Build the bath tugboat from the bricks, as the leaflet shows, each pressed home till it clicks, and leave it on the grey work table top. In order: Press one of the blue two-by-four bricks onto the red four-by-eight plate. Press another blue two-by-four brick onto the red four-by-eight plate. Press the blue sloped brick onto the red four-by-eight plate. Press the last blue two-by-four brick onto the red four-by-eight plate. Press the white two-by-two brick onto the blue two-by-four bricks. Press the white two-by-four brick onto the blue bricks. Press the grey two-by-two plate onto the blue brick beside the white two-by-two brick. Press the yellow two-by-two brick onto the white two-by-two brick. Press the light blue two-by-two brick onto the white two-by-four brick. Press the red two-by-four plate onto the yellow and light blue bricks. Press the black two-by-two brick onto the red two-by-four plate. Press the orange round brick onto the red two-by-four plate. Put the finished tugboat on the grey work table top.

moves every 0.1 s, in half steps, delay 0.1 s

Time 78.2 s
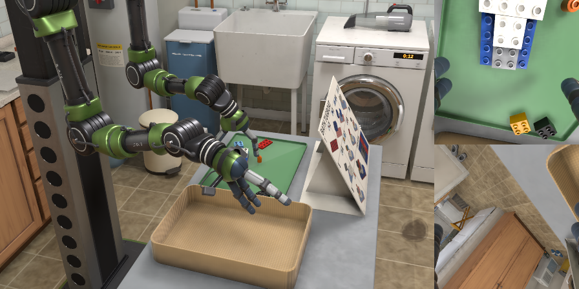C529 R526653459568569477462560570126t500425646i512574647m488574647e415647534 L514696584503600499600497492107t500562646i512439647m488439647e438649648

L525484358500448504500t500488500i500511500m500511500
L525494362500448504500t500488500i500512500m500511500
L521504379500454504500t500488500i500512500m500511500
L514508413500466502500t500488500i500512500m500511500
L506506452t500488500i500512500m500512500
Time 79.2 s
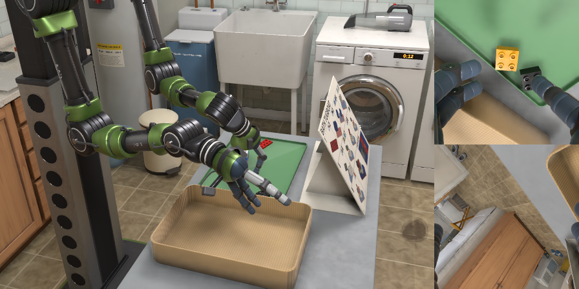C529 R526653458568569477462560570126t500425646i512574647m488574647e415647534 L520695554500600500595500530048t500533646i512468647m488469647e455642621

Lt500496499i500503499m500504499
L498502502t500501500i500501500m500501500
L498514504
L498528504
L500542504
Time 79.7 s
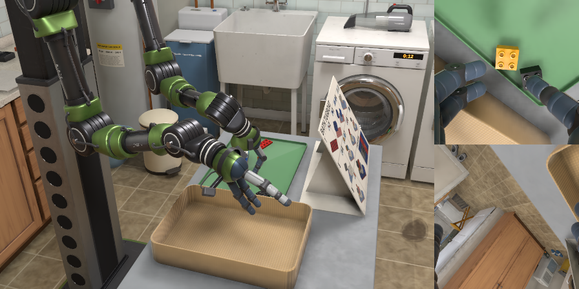C529 R526654458568569477462560570126t500425646i512574647m488574647e415647534 L520696554500600500595500530041t500530645i512471646m488471646e455642621

L500548502
L500552502
L500552502t500497500i500504500m500504500
L500550502t500496500i500505500m500505500
L500542502t500496500m500505500
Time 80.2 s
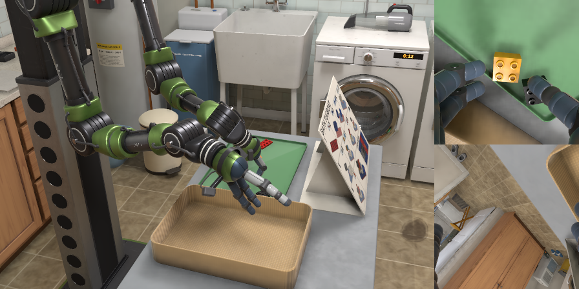C529 R526654458568569477462560570126t500425646i512574647m488574647e415647534 L520706554500600500595500530040t500529645i512473646m488473647e456642620

L498528502t500496500i500505500m500505500
L498514502t500496500i500505500m500505500
Lt500496500m500505500
Lt500501500i500505500
Lt500499500i500501500m500500501
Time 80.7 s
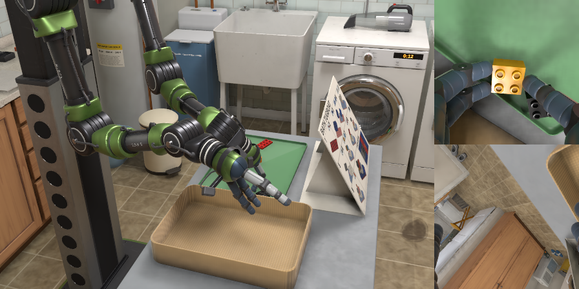C529 R526653458568569477462560570126t500425646i512574647m488574647e415647534 L520710554500600500595500530029t500524645i512478647m488478646e456641620

Lt500490497i500507498m500507498
Lt500479493i500514495m500514496
Lt500474488i500520492m500520492
L500504504t500475489m500519493
Li500521492m500520493
L500492504
L498470504
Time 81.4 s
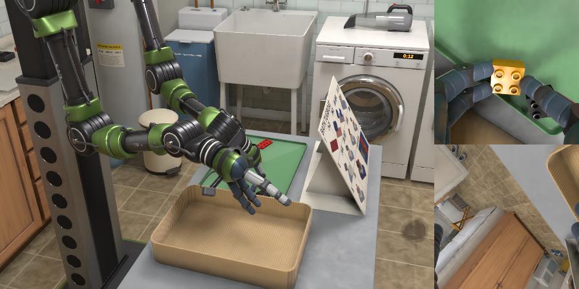C529 R526654458568569477462560570126t500425646i512574647m488574647e415647534 L520711554500600500595500530025t500521644i512479646m488479646e456642620

L496444522500504500500
L493422552500514500500
L487422595500528500500
L483434637500540500500
L479454663500550500500
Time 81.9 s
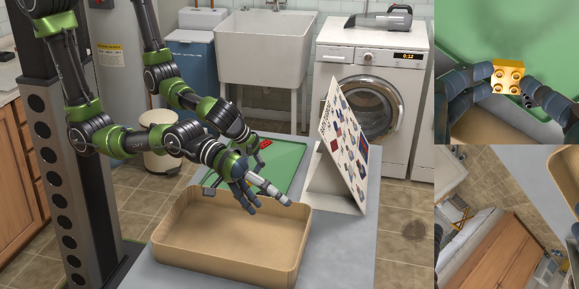C529 R526654458568569477462560570126t500425646i512574647m488574647e415647534 L519699562500600500598500522025t500521644i512479646m488479646e450646632

L478470675500554500500
L479486663500550500500
L483500637500542500500
L487506595500530498500
L493506554
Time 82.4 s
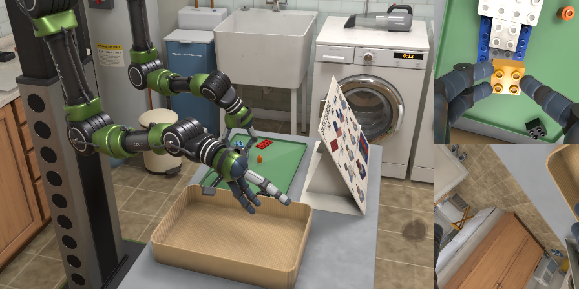C529 R526653459568569477462560570126t500425646i512574647m488574647e415647534 L516695593499600499599501489025t500521644i512479646m488479646e433649653

hold
hold
L498500504
hold
L498500502
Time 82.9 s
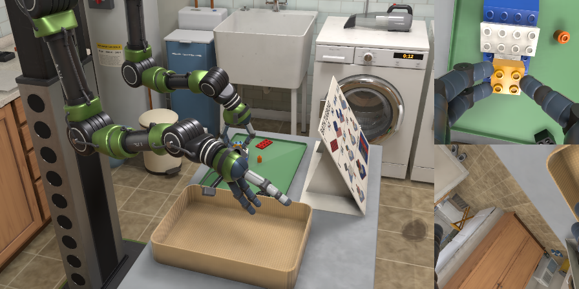C529 R526654458568569477462560570126t500425646i512574647m488574647e415647534 L515696598500600500599500484025t500521644i512479646m488479646e430648655

L498506502500498500500
L498514502
L498516502500496498500
L500516502
L498514502
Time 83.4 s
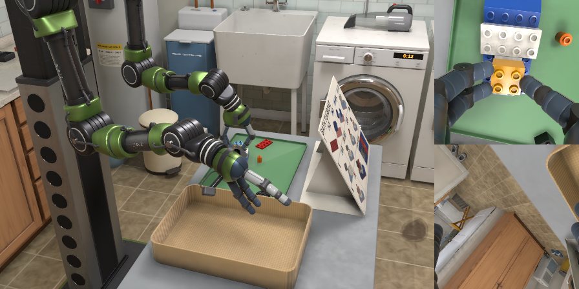C529 R526654458568569477462560570126t500425646i512574647m488574647e415647534 L515698598501600500599499485025t500521644i512479646m488479646e430648655

L498516502500500500500
L498518502
L498522502t500477491
L498522502
hold
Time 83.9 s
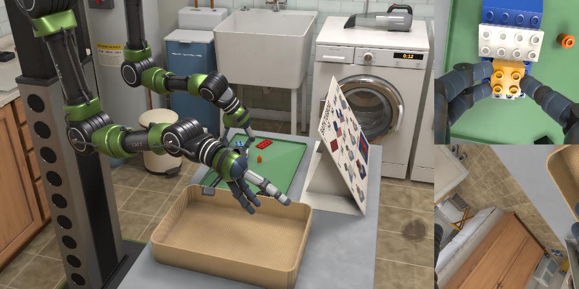C529 R526653458568569477462560570126t500425646i512574647m488574647e415647534 L515700598501600500599499486025t500521644i512479646m488479646e430648655

Lt500476490
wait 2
L498508504
L498500504t500482493i500516495m500515496
L498500502t500494498i500506499m500505499
L498500502t500501500i500499500m500499500
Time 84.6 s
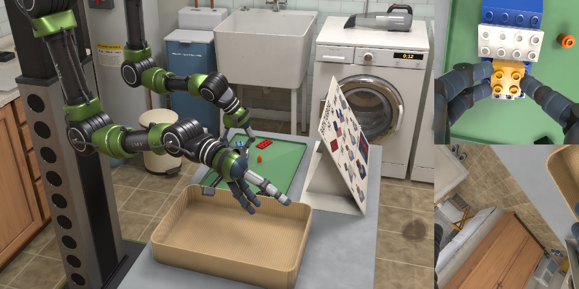C529 R526654458568569477462560570126t500425646i512574647m488574647e415647534 L515700598501600500599499486026t500522644i512479646m488479646e430648655

Lt500502500i500498500m500498500
Lt500503500i500497500m500497500
Lt500504500i500496500m500496500
Lt500505501i500494500m500495500
hold
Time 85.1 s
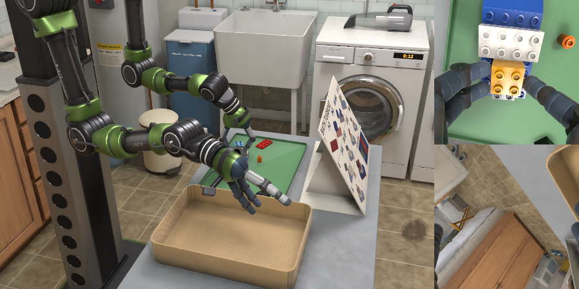C529 R526653458568569477462560570126t500425646i512574647m488574647e415647534 L515700598501600500599499486035t500526644i512475647m488475646e430648655

Li500497500
hold
Lt500501500
hold
L498494502
L498474504
L499454512500498500500t500501500m500499500
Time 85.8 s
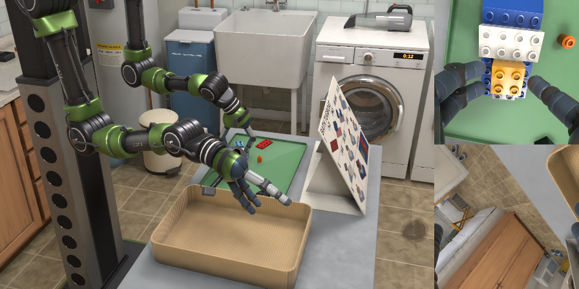C529 R526654458568569477462560570126t500425646i512574647m488574647e415647534 L515699598501600500599499486042t500530645i512471647m488472646e430648655

L501458550500490500500
L505480595500480500500
L508510633500472502500
L509528645500470502500
L506540631502472500500
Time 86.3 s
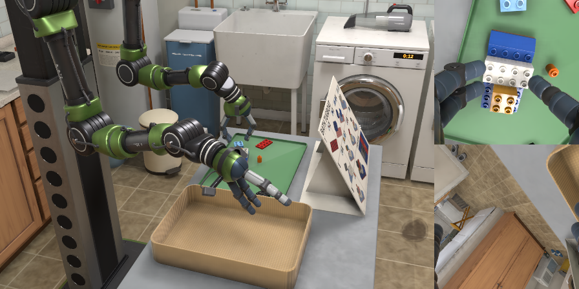C529 R526653458568569477462560570126t500425646i512574647m488574647e415647534 L517696615500600499600500498043t500531645i512471647m488471646e423648657

L504544607502478500500
L502534566502486498500
L501520534
hold
hold
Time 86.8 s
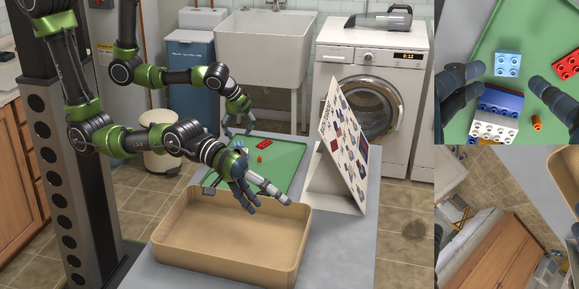C529 R526654458568569477462560570126t500425646i512574647m488574647e415647534 L517702629500600500600500508043t500531645i512471647m488471646e418647657

hold
hold
L500510502
L500522504
L500534504
L500540502t500496500i500504500m500503500
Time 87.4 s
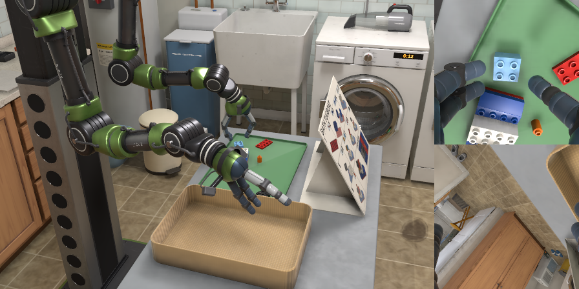C529 R526654458568569477462560570126t500425646i512574647m488574647e415647534 L518704630500600500600500508043t500531645i512471647m488471646e418647657

L498540502i500505500m500504500
L498536502500500500500t500496500i500505500
L498524502t500496500i500505500m500504500
Lt500496500i500505500m500504500
Lt500496500i500505500
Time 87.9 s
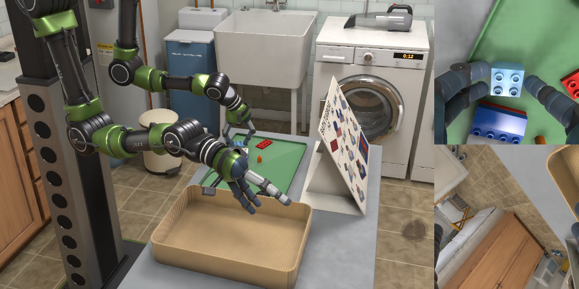C529 R526654458568569477462560570126t500425646i512574647m488574647e415647534 L517711630500600500600500508031t500525645i512478647m488476646e419647656

Lt500499500i500501500m500504500
Lt500501500m500504501
Lt500499500i500502500m500499501
Lt500489496i500509497m500506498
Lt500479492i500516495m500513495
Lt500473488i500521492m500519492
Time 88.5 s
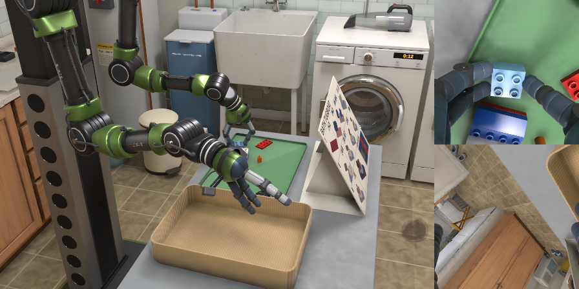C529 R526654458568569477462560570126t500425646i512574647m488574647e415647534 L517711630500600500600500508027t500522644i512479647m488478646e419647656

Lt500475490
L498488500i500522492m500519493
L498470500
L499444490500502500500t500477491
L498422474500508500500
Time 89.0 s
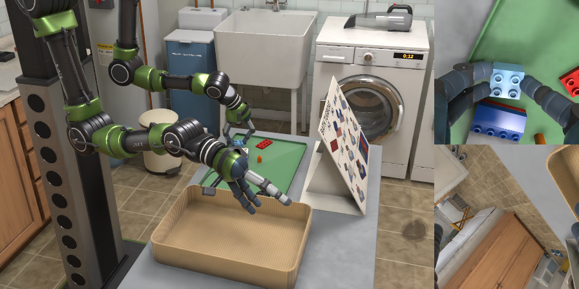C529 R526653458568569477462560570126t500425646i512574647m488574647e415647534 L517707629500600500600500508026t500521644i512479646m488479646e418647657

L497414442500518500500
L496422407500528500500
L496444389500534500500
L496468395500534500500
L495484419500526502500
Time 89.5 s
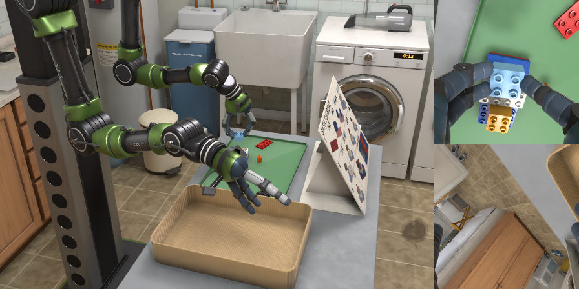C529 R526654458568569477462560570126t500425646i512574647m488574647e415647534 L517694613501600501600499491026t500521644i512479646m488479646e425648657

hold
L498496480
hold
L498500500498500500500
hold
hold
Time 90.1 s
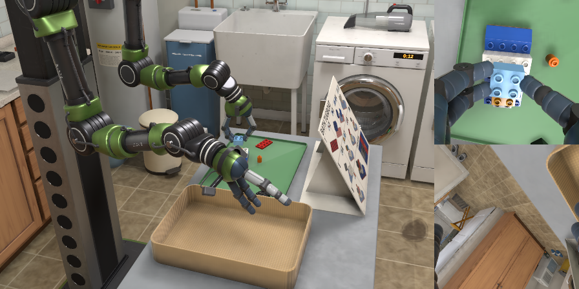C529 R526653458568569477462560570126t500425646i512574647m488574647e415647534 L517693607500600501599500484026t500521644i512479646m488479646e427648656

L500504502502498502500
L500508502503494506500
L500516500
L498522500
L498524498m500520492
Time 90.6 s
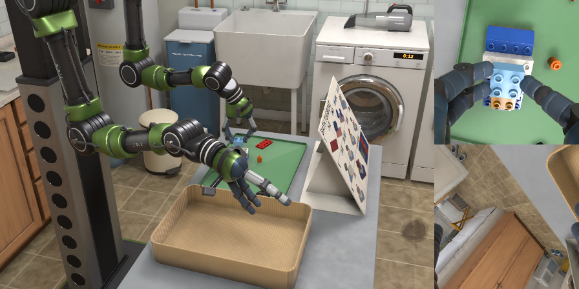C529 R526654458568569477462560570126t500425646i512574647m488574647e415647534 L517696607497600502599503487026t500521644i512479646m488479646e429648655

L498522498
L498520500
L498516500
L498514500
L498514500
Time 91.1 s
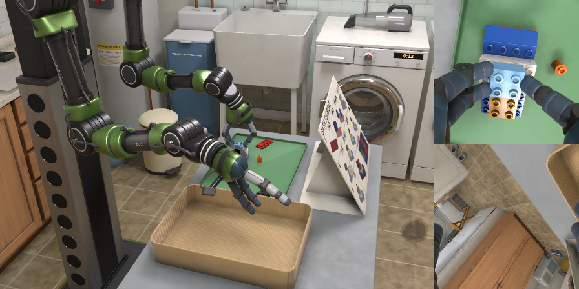C529 R526653458568569477462560570126t500425646i512574647m488574647e415647534 L517699606497600502599503487026t500521644i512479646m488479646e429648655

L498518502
L498524502
hold
L498518502t500476490i500521492m500518493
hold
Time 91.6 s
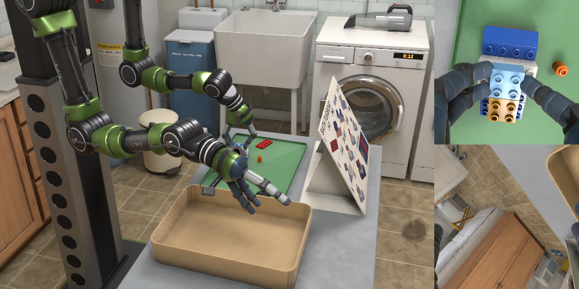C529 R526653458568569477462560570126t500425646i512574647m488574647e415647534 L517700606498600502599503487025t500521644i512479646m488479646e429648655

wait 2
L496508502
L496500502
hold
L498500502
hold
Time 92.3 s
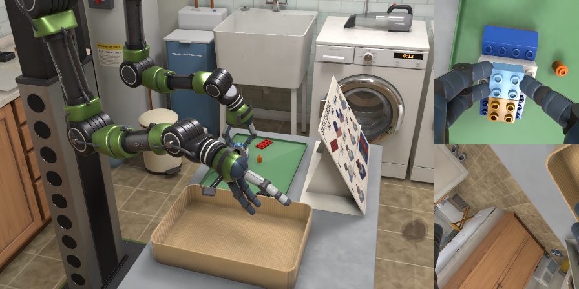C529 R527654458568569477462560570126t500425646i512574647m488574647e415647534 L517700606497600502599503487026t500521643i512479646m488478645e429648655

hold
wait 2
Lt500485495i500518495m500516496
Lt500497502i500501502m500501502
Lt500522507i500480505m500477506
Lt500546504i500456502m500463505
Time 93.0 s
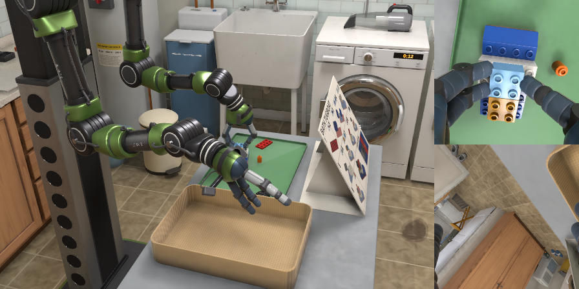C529 R526653458568569477462560570126t500425646i512574647m488574647e415647534 L517700606497600502599503487028t500522645i512478648m488477647e429648655

Lt500548500i500452499m500458501
Lt500535495i500467496m500469496
Lt500516495i500483495m500480494
hold
Lt500503499
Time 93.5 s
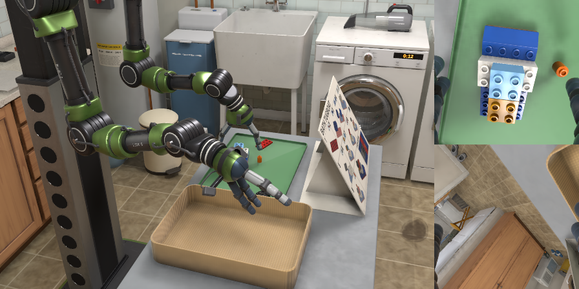C529 R526653458568569477462560570126t500425646i512574647m488574647e415647534 L517701607497600502599503487126t500573646i512428647m488430648e429648655

L498492502500496500500t500492500i500507500m500507500
L500478502500488498500t500488500i500512500m500512500
L503470506499470494500t500489500i500512500m500512500
L507472513495442489500t500490499i500511499m500510499
L508482517491416485500t500489500i500511500m500511500
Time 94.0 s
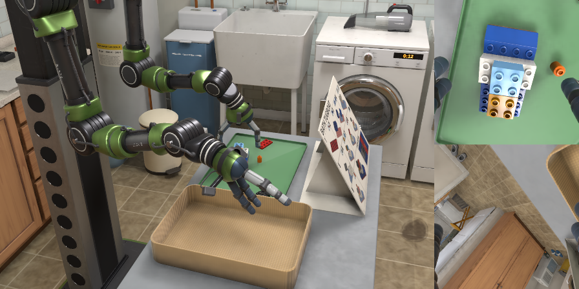C529 R526654458568569477462560570126t500425646i512574647m488574647e415647534 L517698607498600501600502496107t500563646i512439647m488439647e429648655

L510490519486398481500t500489500i500512500m500512500
L512494519482392478500t500488500i500512500m500512500
L514498521476388476500t500489497i500512496m500512496
L514498521472388477500t500489493i500512491m500512491
L514500521470388477500t500487487i500513485m500513485
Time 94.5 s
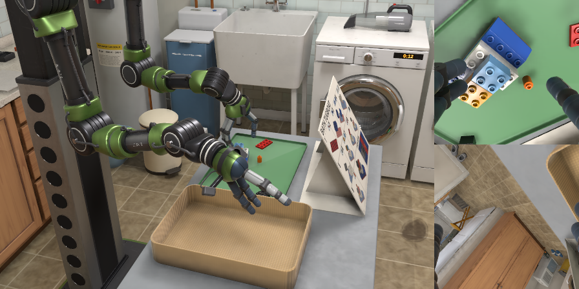C529 R526654458568569477462560570126t500425646i512574647m488574647e415647534 L520696610513599493579494561072t500546644i512457645m488457645e430648655

L514500521466390481500t500488486i500511487m500498502
L514502521463390483500t500495498i500501500m500501500
L514502521459392486500t500492498i500504500m500507496
L514502521455392488500t500497497i500502498m500508490
L514502521453392492500t500499495i500502495m500502493
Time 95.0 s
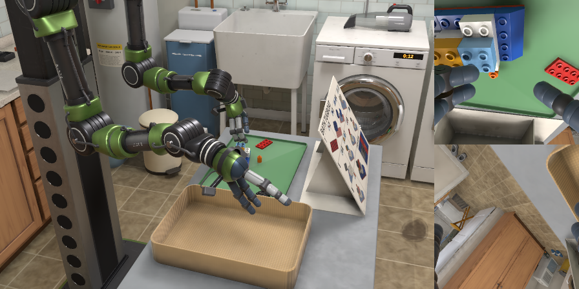C529 R526654458568569477462560570126t500425646i512574647m488574647e415647534 L523696614533593486514509599046t500531634i512469635m488468636e431649653

L514504523450394495500t500501497i500501497m500500496
L514504523448394499500t500500499m500501499
L514504523445396503500m500502499
L516504522445396507500
L516504522445398509500
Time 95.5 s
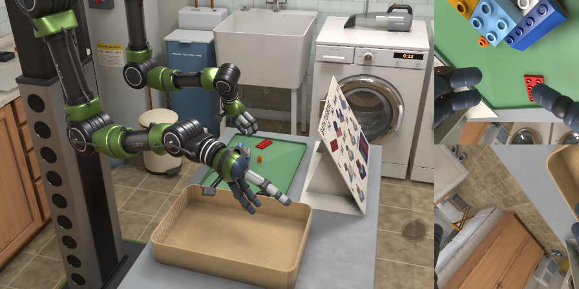C529 R526654458568569477462560570126t500425646i512574647m488574647e415647534 L527697618547587484447542574043t500531630i512471631m488470631e433649652

L516504522447398513500
L516504522446398517500
L516504522448396521500
L516504522450396523500
L516504520451396526500
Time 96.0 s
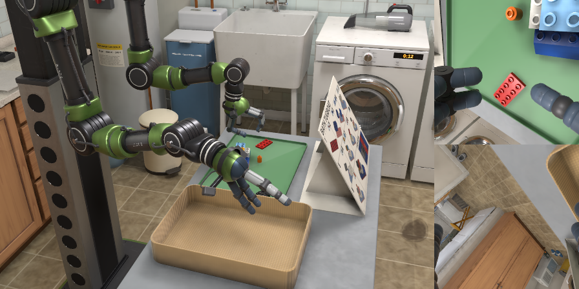C529 R526654458568569477462560570126t500425646i512574647m488574647e415647534 L530698622548586487413549503043t500530630i512471631m488470631e436649650

L516504520453396528500
L518504520457396530500
L516506520461394533500
L518506520465394533500
L518506520467392533500
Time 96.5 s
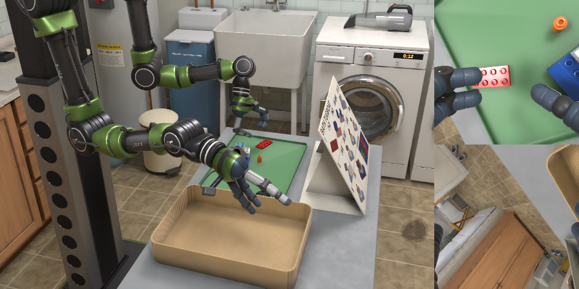C529 R526653458568569477462560570126t500425646i512574647m488574647e415647534 L534699626538592492431523432043t500530630i512471631m488470631e439649650

L516506520471392533500
L516506520475390534500
L516506520481390532500
L516506518485388533500
L516508518487388531500
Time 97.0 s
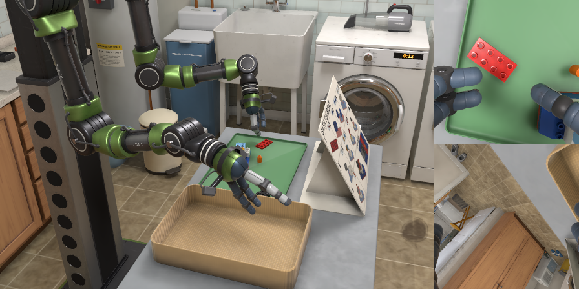C529 R526653459568569477462560570126t500425646i512574647m488574647e415647534 L538701630519598497496498400043t500530630i512471631m488470631e441649650

L516510518491386529500
L516512518494392524500
L515512515498404518500
L511510511499428510500
L505506507500456504500
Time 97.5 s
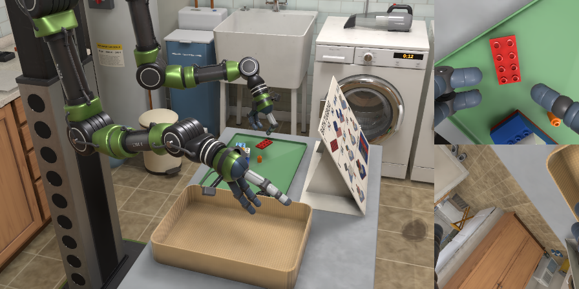C529 R526654459568569477462560570126t500425646i512574647m488574647e415647534 L541704634501600500564499424043t500530630i512471631m488470631e442649650

hold
hold
hold
hold
L498514500
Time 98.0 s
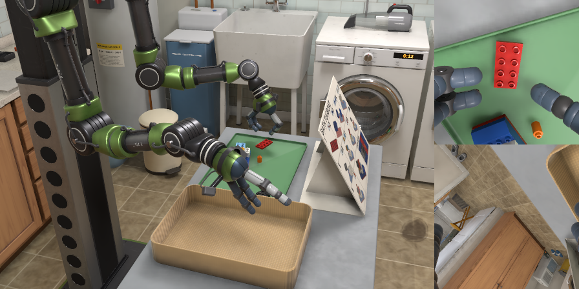C529 R526653459568569477462560570126t500425646i512574647m488574647e415647534 L541704634501600500574499433043t500530630i512471631m488470631e441649650

L498530498500500502500
L498546498
L500552498
L500552500
L498546500
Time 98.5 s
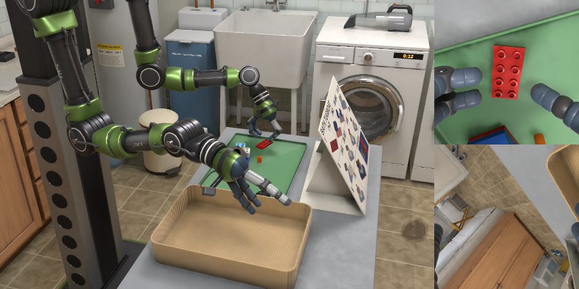C529 R526654458568569477462560570126t500425646i512574647m488574647e415647534 L541712634499600500574500433043t500530630i512471631m488470631e442648650

L498532502
hold
hold
Lt500496500i500504500m500504500
Lt500495500i500505500m500505500
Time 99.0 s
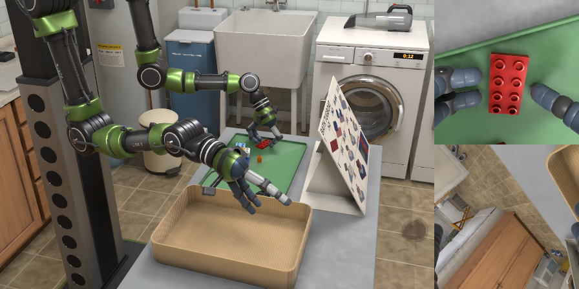C529 R526653459568569477462560570126t500425646i512574647m488574647e415647534 L541716634500600500574500433042t500530630i512471631m488471631e443648650

Lt500495500i500505500m500505500
Lt500495500i500505500m500505500
Lt500495500i500505500m500505500
Lt500495500i500505500m500505500
Lt500495500i500505500m500505500
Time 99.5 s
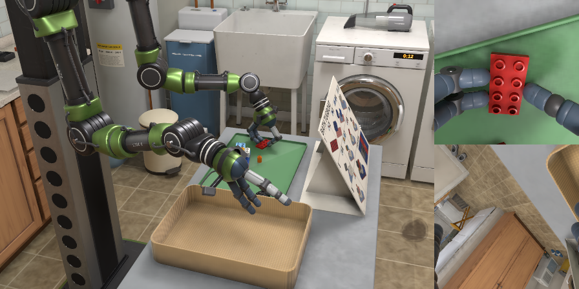C529 R526654459568569477462560570126t500425646i512574647m488574647e415647534 L541716634500600500574500433027t500522630i512479631m488478631e443648650

Lt500499500i500501500m500501500
Lt500498499i500501499m500501499
Lt500497498i500502499m500502499
hold
Lt500496498i500503499m500503499
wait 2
L498498500
L498492500
L498476500
